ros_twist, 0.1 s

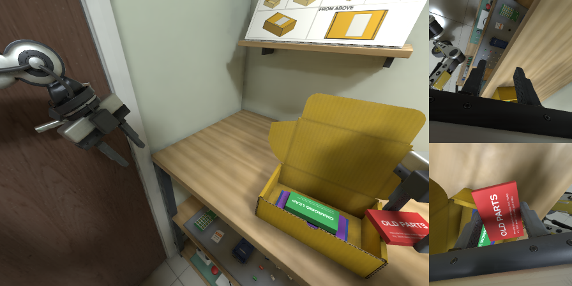R 294 -335 912, -1 0 -100, -100 8 1, 58. L 443 192 958, 15 -38 -91, 83 -46 32, 44. Base. Head 0 34. Camera 129 0 1196, 83 0 -56, 0 -100 0

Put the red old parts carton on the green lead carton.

right_twist: {linear: {x: 0.066, y: 0.102, z: 0.002}, angular: {x: 0.00, y: 0.00, z: -0.99}}
right_gripper: {position: 0.053}
left_twist: {linear: {x: 0.000, y: 0.000, z: 0.000}, angular: {x: 0.00, y: 0.00, z: 0.00}}
left_gripper: {position: 0.045}
cmd_vel: {linear: {x: 0.000, y: 0.000}, angular: {z: 0.00}}
head: {pan: 0.00, tilt: 0.00}
